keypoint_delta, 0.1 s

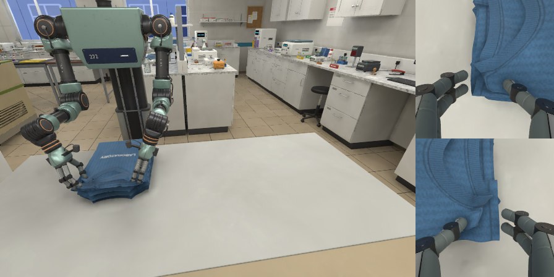R -508 523 619, 42 90 -11, 13 -19 -97, 52, tips 0 -36 146, 12 33 147, -12 32 147. L -287 523 651, -39 90 -22, -14 18 97, 53, tips 0 37 146, 12 -33 146, -12 -33 146. Base. Camera 1412, -1 48 88, 100 1 0

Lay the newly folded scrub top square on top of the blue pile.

R500502498500499494499500503t500503500i500500500m500500500 L501502498501500494500500503t500495499i500500500m500500500
